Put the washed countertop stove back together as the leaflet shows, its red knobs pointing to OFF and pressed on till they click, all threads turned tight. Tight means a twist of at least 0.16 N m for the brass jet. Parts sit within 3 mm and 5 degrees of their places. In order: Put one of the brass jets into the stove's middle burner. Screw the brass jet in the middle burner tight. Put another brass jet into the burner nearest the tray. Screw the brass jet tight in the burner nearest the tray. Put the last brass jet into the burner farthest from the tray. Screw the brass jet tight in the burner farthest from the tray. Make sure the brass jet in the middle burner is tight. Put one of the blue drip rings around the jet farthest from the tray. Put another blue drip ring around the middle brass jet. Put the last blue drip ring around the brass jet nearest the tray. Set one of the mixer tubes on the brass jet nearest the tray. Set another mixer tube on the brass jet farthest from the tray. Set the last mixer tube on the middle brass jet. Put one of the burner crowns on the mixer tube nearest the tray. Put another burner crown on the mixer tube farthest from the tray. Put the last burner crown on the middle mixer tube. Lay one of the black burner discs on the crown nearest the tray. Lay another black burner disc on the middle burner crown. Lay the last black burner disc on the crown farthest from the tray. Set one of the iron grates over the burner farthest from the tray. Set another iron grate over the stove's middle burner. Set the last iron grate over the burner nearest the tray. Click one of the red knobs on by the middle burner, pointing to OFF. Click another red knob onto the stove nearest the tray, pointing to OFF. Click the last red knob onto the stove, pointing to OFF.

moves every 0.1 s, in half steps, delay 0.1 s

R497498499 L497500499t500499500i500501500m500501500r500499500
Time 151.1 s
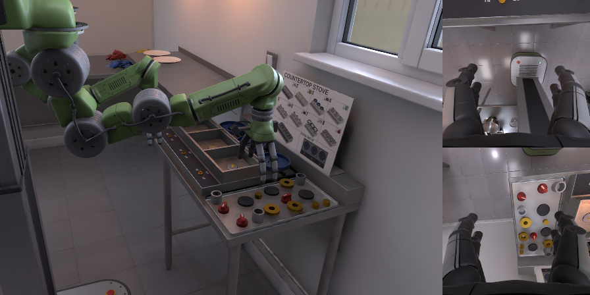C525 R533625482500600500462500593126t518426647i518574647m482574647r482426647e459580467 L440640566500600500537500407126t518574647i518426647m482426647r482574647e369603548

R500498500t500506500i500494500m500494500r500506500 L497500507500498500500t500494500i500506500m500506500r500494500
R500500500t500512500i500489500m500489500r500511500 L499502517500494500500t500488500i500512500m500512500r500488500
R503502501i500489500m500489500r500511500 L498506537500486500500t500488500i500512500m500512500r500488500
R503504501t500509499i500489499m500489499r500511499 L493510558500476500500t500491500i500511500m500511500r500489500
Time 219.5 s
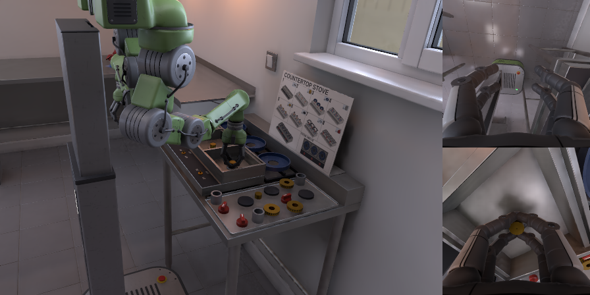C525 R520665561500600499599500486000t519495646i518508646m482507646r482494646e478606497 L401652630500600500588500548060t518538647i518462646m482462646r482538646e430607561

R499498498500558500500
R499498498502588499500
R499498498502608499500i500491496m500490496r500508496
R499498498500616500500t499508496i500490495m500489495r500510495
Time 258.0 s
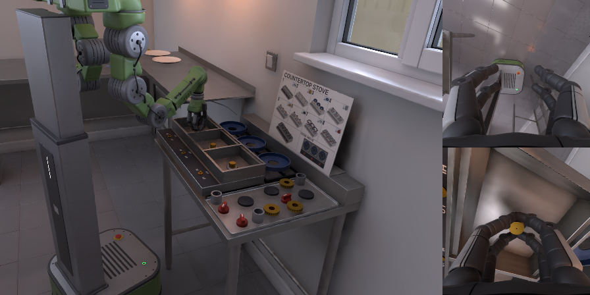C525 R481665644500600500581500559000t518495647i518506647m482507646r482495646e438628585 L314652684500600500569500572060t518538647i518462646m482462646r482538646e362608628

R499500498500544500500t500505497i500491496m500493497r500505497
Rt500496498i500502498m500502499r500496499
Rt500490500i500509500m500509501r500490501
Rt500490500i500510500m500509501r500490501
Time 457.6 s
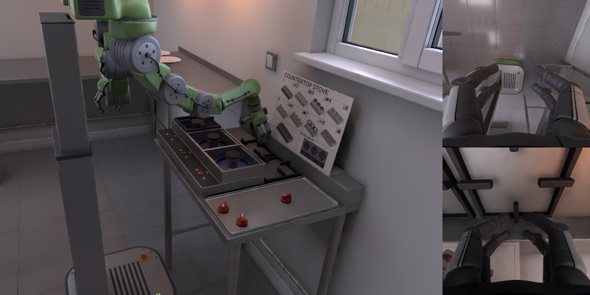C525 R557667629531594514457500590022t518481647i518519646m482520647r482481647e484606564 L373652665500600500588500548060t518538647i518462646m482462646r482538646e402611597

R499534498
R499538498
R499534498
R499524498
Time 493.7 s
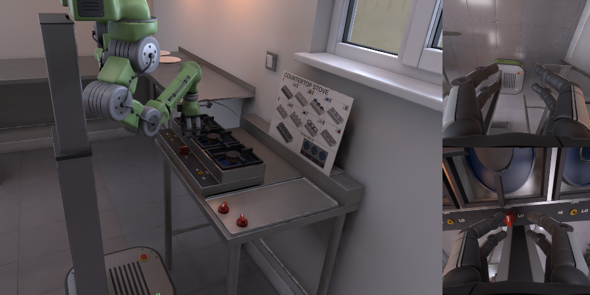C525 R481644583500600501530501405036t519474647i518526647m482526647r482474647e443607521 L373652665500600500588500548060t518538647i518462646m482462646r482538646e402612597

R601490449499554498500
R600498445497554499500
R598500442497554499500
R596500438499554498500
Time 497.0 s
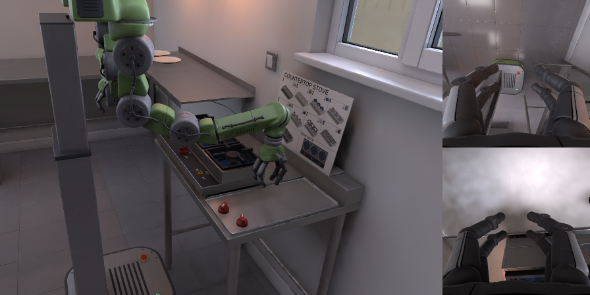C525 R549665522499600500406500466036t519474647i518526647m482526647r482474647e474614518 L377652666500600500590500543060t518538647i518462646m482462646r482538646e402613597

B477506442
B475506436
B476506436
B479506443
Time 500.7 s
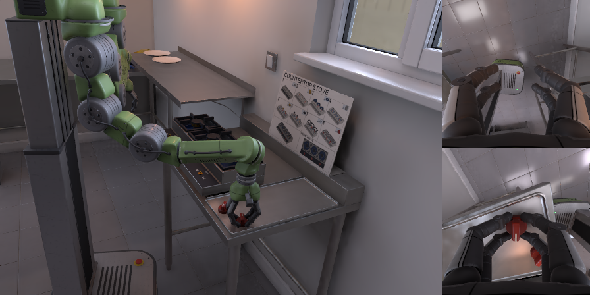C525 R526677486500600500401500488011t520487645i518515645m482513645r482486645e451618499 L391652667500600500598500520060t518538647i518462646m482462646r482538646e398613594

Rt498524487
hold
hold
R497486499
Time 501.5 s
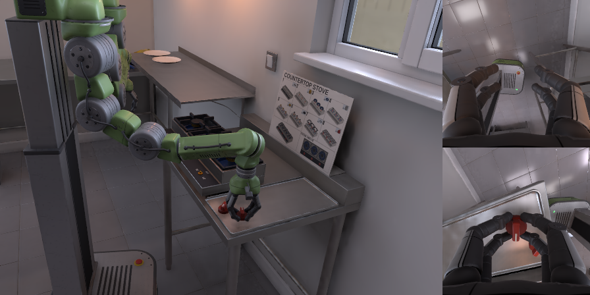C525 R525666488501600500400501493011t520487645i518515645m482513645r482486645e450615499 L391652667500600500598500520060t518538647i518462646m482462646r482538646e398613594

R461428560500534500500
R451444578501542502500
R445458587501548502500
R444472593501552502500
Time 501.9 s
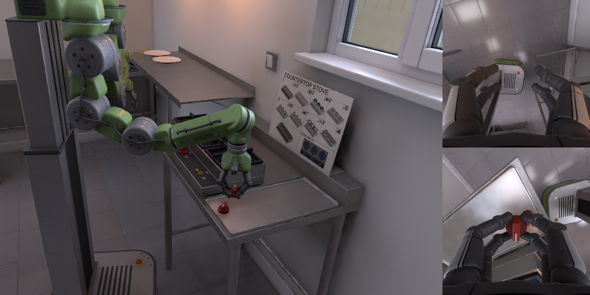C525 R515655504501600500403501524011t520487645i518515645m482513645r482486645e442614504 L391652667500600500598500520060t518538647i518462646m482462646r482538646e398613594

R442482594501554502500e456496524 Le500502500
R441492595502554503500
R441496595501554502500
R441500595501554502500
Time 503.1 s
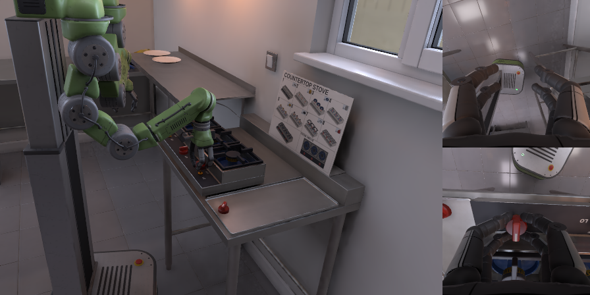C525 R490663546500600500451501587011t520487645i518515645m482513645r482486645e425625513 L391652667500600500598500520060t518538647i518462646m482462646r482538646e398613594

R499506498
hold
hold
Ri501465479m501466479r501536478
R497500499500504500500i501465479m501466479r501536478
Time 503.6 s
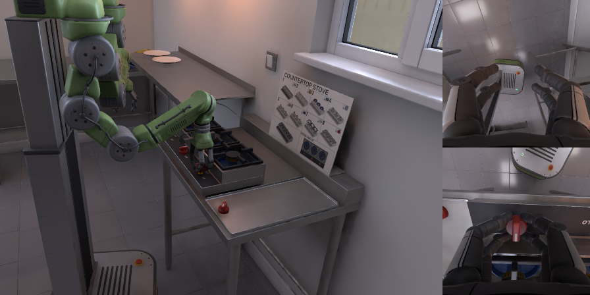C525 R490663546500600500451500587011t520487645i518515645m482513645r482486645e425626513 L391652667500600500598500520060t518538647i518462646m482462646r482538646e398613594

R497502499500506500500i501465479m501466479r501536478
R497506499i501465479m501466479r501536478
R499508498500502500500i501465479m501466479r501536478e498500501
R499510498i502465479m502466479r502536478e497500499
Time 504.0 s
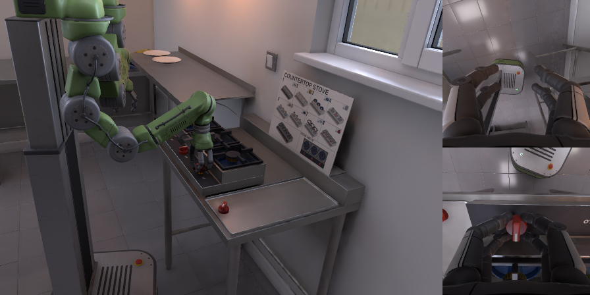C525 R490664546500600500454500589011t520487645i518515645m482513645r482486645e425626512 L391652667500600500598500520060t518538647i518462646m482462646r482538646e398613594

R499510498i502465479m502466479r502536478e497502499
R497510499i502465479m502466479r502536478e498504501
R497510499i502465480m502466479r502536478e497502499
Rt498524487i502465480m502466479r502536478
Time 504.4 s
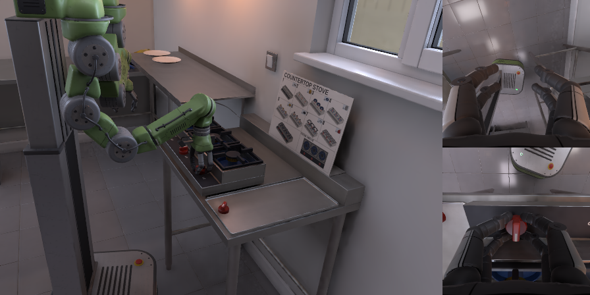C525 R490667546500600499454501589011t520487645i518515645m482513645r482486645e425627512 L391652667500600500598500520060t518538647i518462646m482462646r482538646e398613594

Ri502465480m502466479r502536478
Ri502465479m502466479r502536478
Ri502465480m502466479r502536478
Ri502465480m502466479r502536478
R497506499i502465480m502466479r502536478
R497512499i502465480m502466479r502536478
R497518499i502465480m502466479r502536478
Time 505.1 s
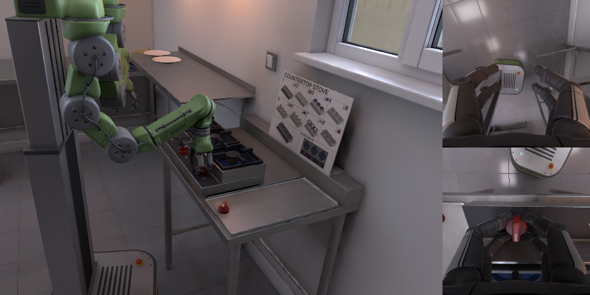C525 R490667546501600500454501589011t520487645i518514645m482513645r482486645e424627512 L391652667500600500598500520060t518538647i518462646m482462646r482538646e398613594

R497522499i502465479m502466479r502536478
hold
R497518499
R497510499
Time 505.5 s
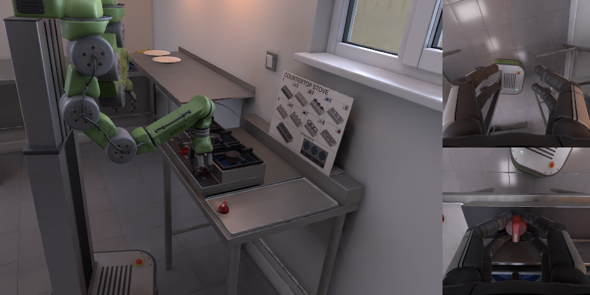C525 R490667546501600500454501589011t520487645i518514644m482513644r482486645e425627512 L390652667500600500598500520060t518538647i518462646m482462646r482538646e398613594

R497500499
R497500499
R498500501
hold
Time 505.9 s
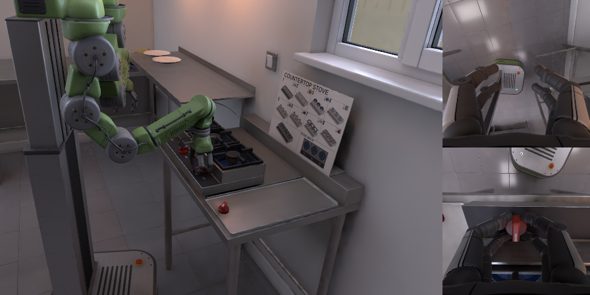C525 R490667546500600499454501589011t520487645i518514644m482513644r482486645e425627512 L391652667500600500598500520060t518538647i518462646m482462646r482538646e398613594

hold
R498496501
R497494499
hold
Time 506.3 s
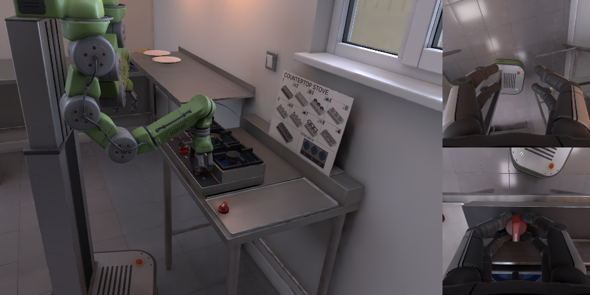C525 R490667546500600499454501589011t520487645i518514644m482513645r482486645e425627512 L391652667500600500598500520060t518538647i518462646m482462646r482538646e398613594

hold
hold
R497498499
hold
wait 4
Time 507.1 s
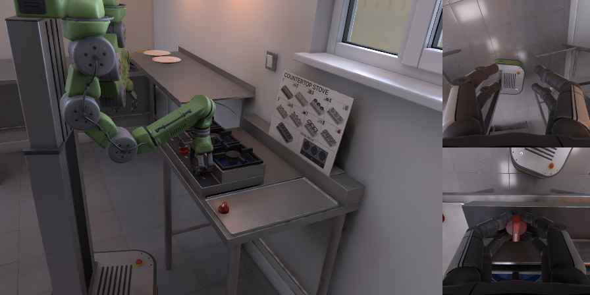C525 R490667546500600500454501589011t520487645i518514645m482513645r482486645e425627512 L391652667500600500598500520060t518538647i518462646m482462646r482538646e398613594

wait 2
Rt499523488i500466480m500467480r500534480
Rt499512495i500482492m500483492r500518492
R497494499t500499500i500499500m500499500r500501500
Ri500501500m500501500r500499500
Rt500499500i500501500m500501500r500499500
Rt500499499i500501499m500501499r500499499
Rt500498499i500502499m500502499r500498499
Rt499495500i500506500m500506500r500495500
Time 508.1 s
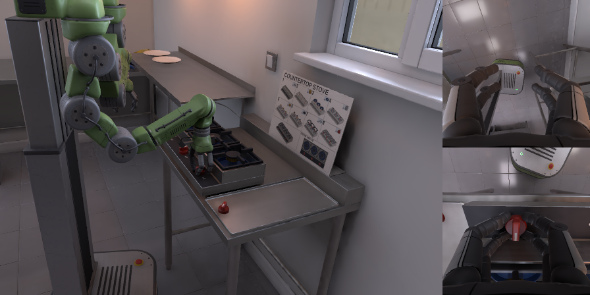C525 R490667546500600500454500589018t520483645i518517645m482516645r482482645e425627512 L391652667500600500598500520060t518538647i518462646m482462646r482538646e398613594

Rt498493501i500507501m500508501r500494501
Rt498493501m500508501r500494501
Rt499497501i500502501m500504501r500497501
Rm500501501r500499501
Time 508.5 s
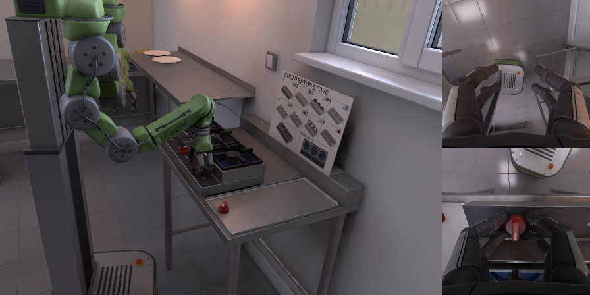C525 R490666546500600500454500589031t518476646i518524646m482524646r482476647e425627512 L391652667500600500598500520060t518538647i518462646m482462646r482538646e398613594

hold
Rr500501500
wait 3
R500490500
R500476500
R501454494500504500500
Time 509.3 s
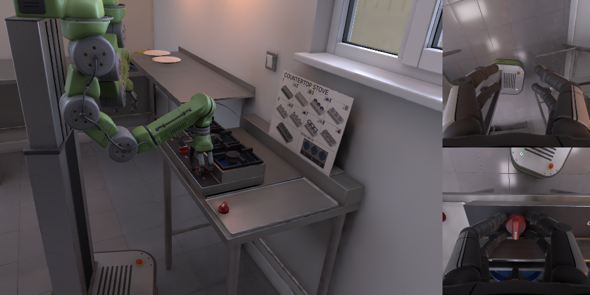C525 R490664546500600500454500589031t518476646i518523646m482524647r482476647e425626512 L391652667500600500598500520060t518538647i518462646m482462646r482538646e398613594

R506428484500508500500m500499500
R516418463500520500500t500504500i500496500m500495500r500505500
R530424437500532500500
R542446415501544502500t500504500m500495500r500505500
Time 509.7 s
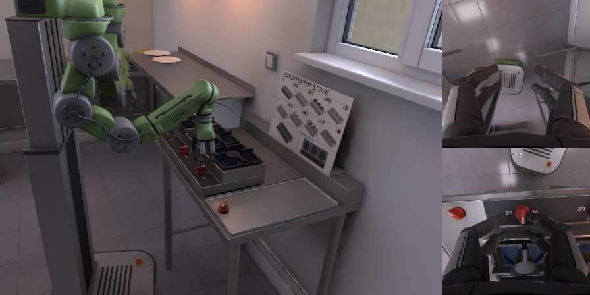C525 R493649539501600500466500594026t518479646i518521646m482521647r482479647e427615512 L391652667500600500598500520060t518538647i518462646m482462646r482538646e398613594

R547468401500552500500t500504500i500496500m500495500r500505500
R550488395500558500500t500504500i500496500m500496500r500504500
R552502393500558500500t500504500i500496500m500497500
R550524399499554498500t500503499i500496499m500495498r500505498
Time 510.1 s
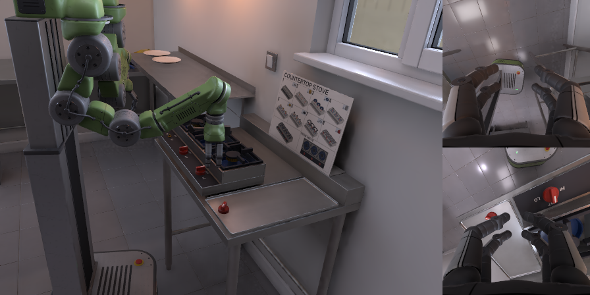C525 R505646516500600501510499600016t518484646i518516646m482516647r482484646e433611508 L391652667500600500598500520060t518538647i518462646m482462646r482538646e398613594

R547544408497550499500t500510496i500486495m500484494r500515494
R534560429497538499500t500502499i500497499m500496499r500503499
R521570455499524498500t500506498i500491497m500491497r500509497
R508564480499512498500t500495503i500506503m500508503r500492503
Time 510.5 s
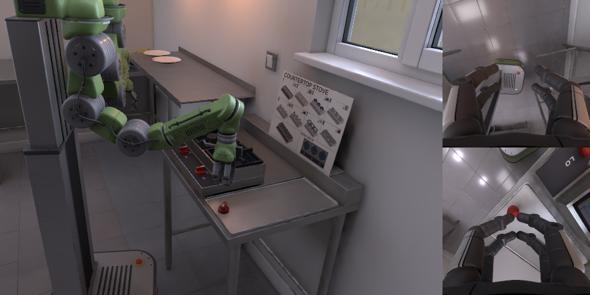C525 R511657503499600501532499595004t518489644i518509644m482508644r482492644e439620505 L391652667500600500598500520060t518538647i518462646m482462646r482538646e398613594

R501544494
R497524499
hold
hold
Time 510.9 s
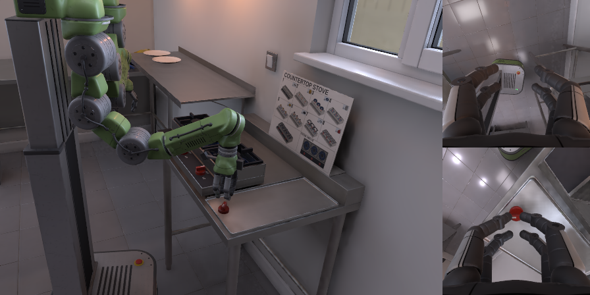C525 R512663502500600500534500594013t518485647i518514646m482514646r482485646e438624504 L391652667500600500598500520060t518538647i518462646m482462646r482538646e398613594

R498500501
R498506501499498498500
R500512500
R500524500499498498500
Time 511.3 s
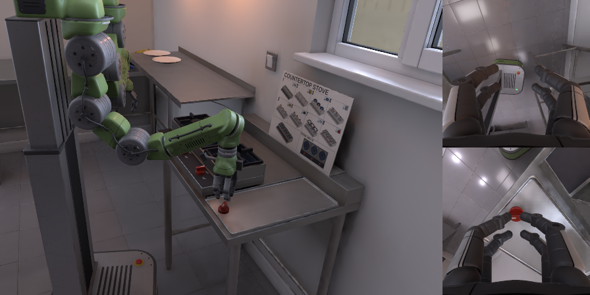C525 R512665503500600500533500594013t518485647i518514646m482515646r482485646e438625505 L391652667500600500598500520060t518538647i518462646m482462646r482538646e398613594

R498534501500496500500
R497538499
R497534499
R497524499
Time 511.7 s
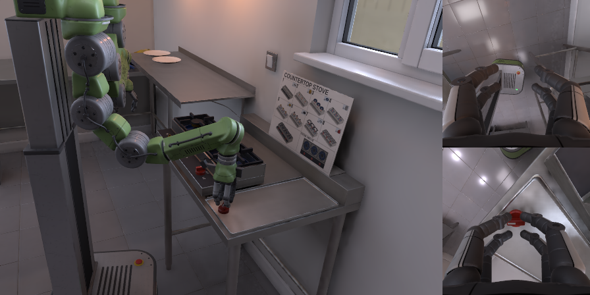C525 R512672503500600500532500595013t518485647i518514646m482515646r482485646e437627505 L391652667500600500598500520060t518538647i518462646m482462646r482538646e398613594

R497514499t500503500i500498500m500498500r500502500
Rt500505500i500496500m500496500r500504500
Rt500505500
Rt500505500i500495500m500495500r500504500
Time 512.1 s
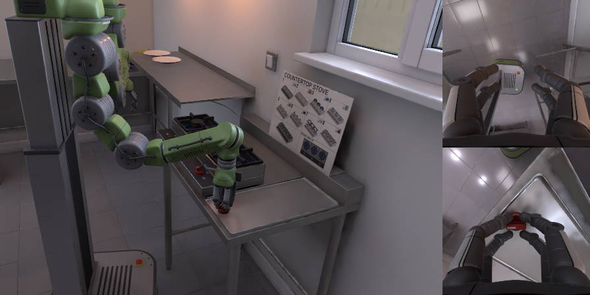C525 R512674503500600500532500595006t518489647i518512646m482512646r482488646e436628505 L391652667500600500598500520060t518538647i518462646m482462646r482538646e398613594

Rt500505500i500495500m500495500r500504500
Rt500505500i500495500r500504500
Rt500499500i500495500m500495500r500504500
Rt500498500r500504500
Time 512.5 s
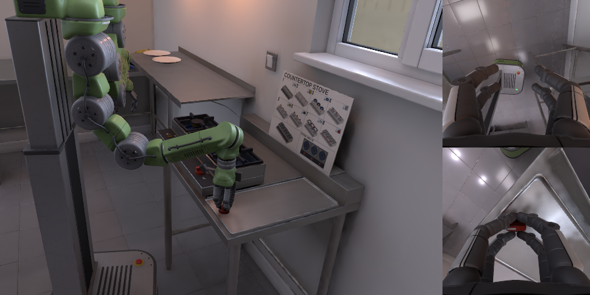C525 R512674503500600500532500595000t518493647i518508647m482507647r482492646e436628505 L391652667500600500598500520060t518538647i518462646m482462646r482538646e398613594

Rt500501499i500499499m500499500r500502500
Rt500507498i500495498m500495498r500504498
Rt500510496i500490495m500491495r500509495
Rt500511495i500487493m500487493r500512493
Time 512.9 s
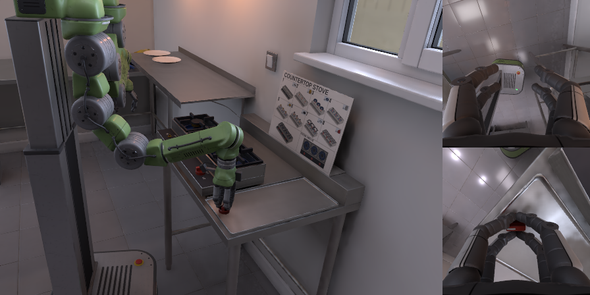C525 R512674503500600500532500595000t518495646i518506647m482505646r482493646e436628505 L391652667500600500598500520060t518538647i518462646m482462646r482538646e398613594

R500500500i500486493r500512494
R502500499
R506498498i500487494r500511495
R511498498
R513498498
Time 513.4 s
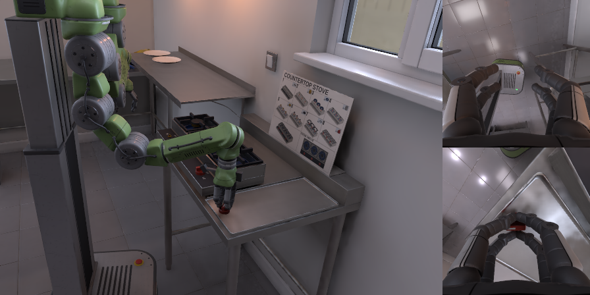C525 R513674502500600500532500595000t518495646i518506646m482505646r482494645e438628505 L391652667500600500598500520060t518538647i518462646m482462646r482538646e398613594

R513500498
Rm500489495
R502498499t500503498i500494496m500495497r500505497
Rt500492500i500506499m500507500r500494500
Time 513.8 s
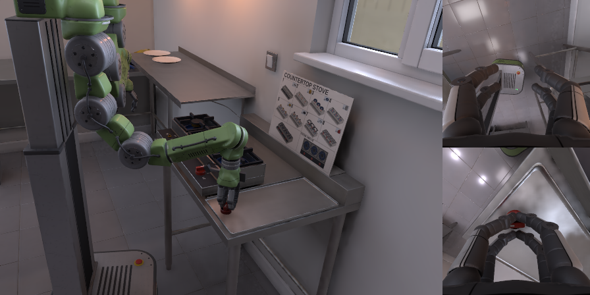C525 R515674502500600500532500595000t518495646i518506646m482505646r482494645e440627504 L391652667500600500598500520060t518538647i518462646m482462646r482538646e398613594

Rt500485500i500514500m500515501r500486501
Rt500486500i500514501m500515501
hold
Ri500505501
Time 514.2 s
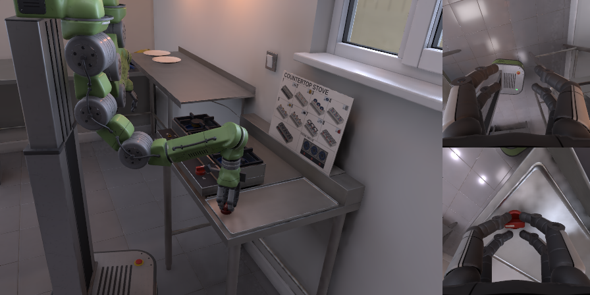C525 R515674502500600500532500595020t518481646i518518646m482518646r482482646e440627504 L391652667500600500598500520060t518538647i518462646m482462646r482538646e398613594

Rr500498500
hold
Rt500500501
R499496498
R499486498
R497474499499498498500t500497500i500503500m500503500r500497500
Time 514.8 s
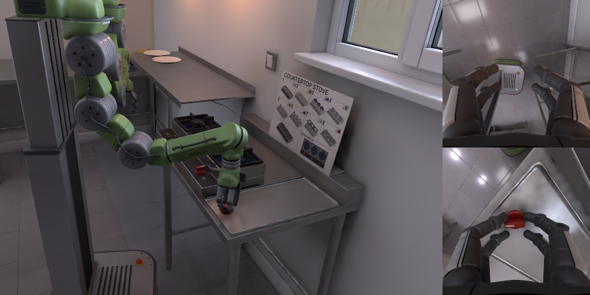C525 R515674502500600500532500595025t518479647i518520647m482521646r482479646e440627504 L391652667500600500598500520060t518538647i518462646m482462646r482538646e398613594

R498464501499480498500
R497464499500458500500i500503500
R497472499501436502500
R496484501500420500500
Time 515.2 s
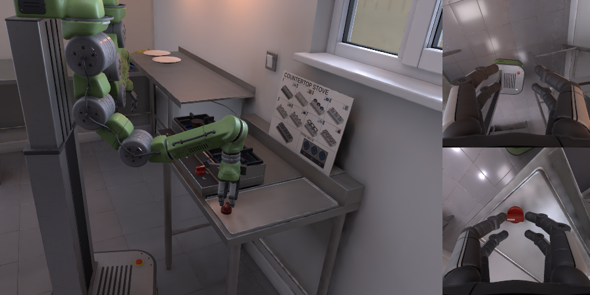C525 R515667502501600500512500599031t518476647i518523647m482523647r482476646e440624504 L391652667500600500598500520060t518538647i518462646m482462646r482538646e398613594

R496492501500412500500
R496494501500410500500
R497494499500412500500
R497496499500414500500
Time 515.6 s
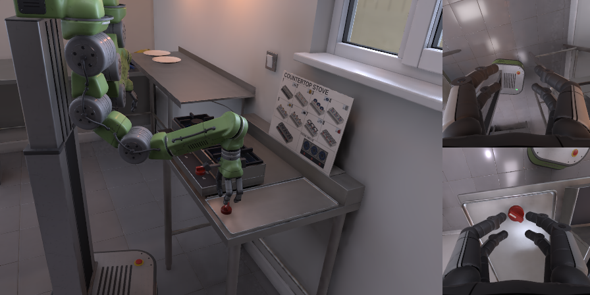C525 R515665502501600500452500588031t518476647i518524647m482524647r482476646e440622504 L391652667500600500598500520060t518538647i518462646m482462646r482538646e398613594

R494498499500422500500
R496498501500436500500
R497498499500456500500
R497500499500472500500
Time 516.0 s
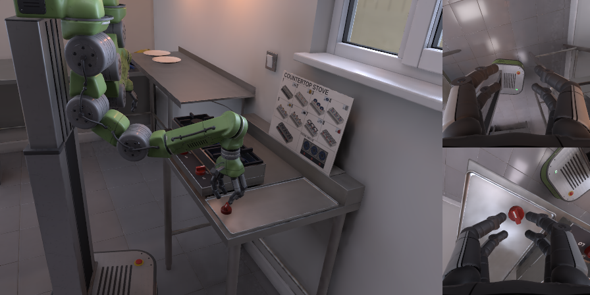C525 R514665502500600501414500550031t518476647i518524647m482524647r482476646e439620504 L391652667500600500598500520060t518538647i518462646m482462646r482538646e398613594

R499498498500486500500
hold
hold
hold
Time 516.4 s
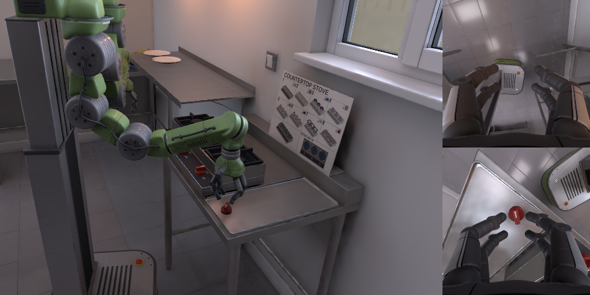C525 R514665502500600501410500545031t518476647i518524647m482524647r482476646e439620504 L391652667500600500598500520060t518538647i518462646m482462646r482538646e398613594

R497504499499506498500
R497512499499510498500
R496528498500514500500
R496540498500518500500
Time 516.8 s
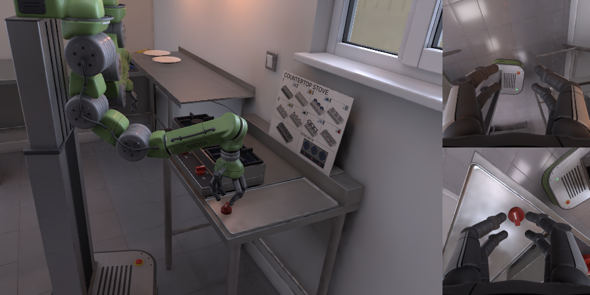C525 R514669502500600500414500551031t518476647i518524647m482524647r482476646e439621504 L391652667500600500598500520060t518538647i518462646m482462646r482538646e398613594

R497546499
R498542501
R497530499
R497518499
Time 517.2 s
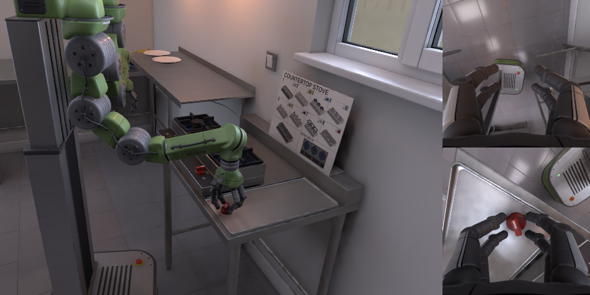C525 R514677502500600500416500555031t518476647i518524647m482524647r482476646e438624504 L391652667500600500598500520060t518538647i518462646m482462646r482538646e398613594

hold
R497502499
Rt500503500i500497500m500497500r500502500
Rt500505500i500495500m500495500r500505500
Rt500505500
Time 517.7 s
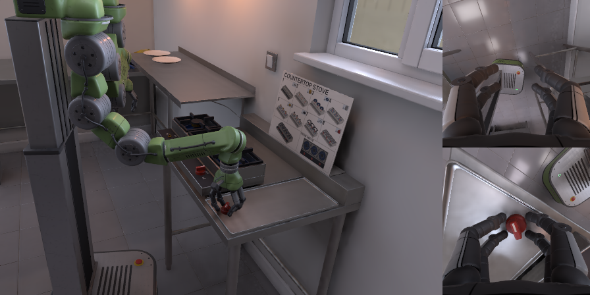C525 R514677502500600500416500555029t518477647i518523646m482523647r482477646e438625504 L391652667500600500598500520060t518538647i518462646m482462646r482538646e398613594

Rt500505500i500495500m500495500r500505500
Rt500505500i500495500m500495500r500505500
Rt500503500i500495500m500495500r500505500
Rt500500499i500500499m500500499r500505500
